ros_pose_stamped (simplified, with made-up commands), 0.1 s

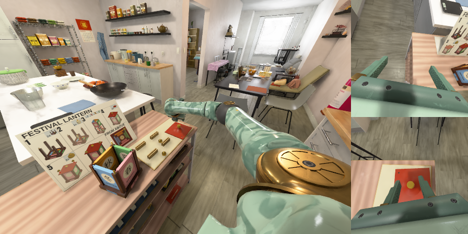R 601 -564 117, 26 -58 -77, -91 -42 1, 47. L 466 372 293, 67 0 -74, 0 -100 1, 110. Base. Head -45 33. Camera 137 -63 573, 59 -59 -54, -71 -71 0
right_pose: {position: {x: 0.6009, y: -0.5638, z: 0.1173}, orientation: {x: 0.794, y: -0.506, z: 0.282, w: 0.184}}
right_gripper: {position: 0.0468}
left_pose: {position: {x: 0.4658, y: 0.3716, z: 0.2930}, orientation: {x: 0.933, y: 0.003, z: 0.359, w: 0.004}}
left_gripper: {position: 0.1100}
base: {forward: 0.0000, left: 0.0000, turn_left: 0.000}
head: {pan: -0.783, tilt: 0.574}

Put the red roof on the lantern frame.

right_pose: {position: {x: 0.6015, y: -0.5635, z: 0.1152}, orientation: {x: 0.794, y: -0.506, z: 0.282, w: 0.184}}
left_pose: {position: {x: 0.4657, y: 0.3717, z: 0.2929}, orientation: {x: 0.933, y: 0.003, z: 0.359, w: 0.004}}
base: {forward: -0.0001, left: 0.0000, turn_left: 0.000}
